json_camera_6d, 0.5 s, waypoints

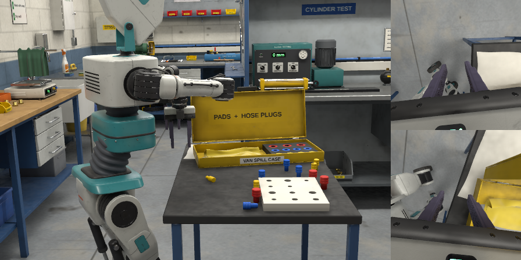R -63 64 2050, 3 98 22, 99 -5 9, 60. L -107 -16 2255, 2 98 22, 100 -3 4, 47. Base. Camera 576, -3 -97 -22
{"right": {"position": [-0.063, 0.064, 2.050], "rotation": [-0.103, -0.213, 0.972, 0.994, -0.052, 0.094], "gripper": 0.060}, "left": {"position": [-0.107, -0.016, 2.255], "rotation": [-0.049, -0.218, 0.975, 0.999, -0.031, 0.043], "gripper": 0.047}, "base": [0.000, 0.000, 0.000]}

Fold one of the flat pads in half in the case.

{"right": {"position": [-0.057, 0.095, 2.059], "rotation": [-0.110, -0.216, 0.970, 0.994, -0.052, 0.101], "gripper": 0.060}, "left": {"position": [-0.096, -0.002, 2.261], "rotation": [0.001, -0.220, 0.976, 1.000, -0.025, -0.007], "gripper": 0.047}, "base": [0.000, 0.000, 0.000]}
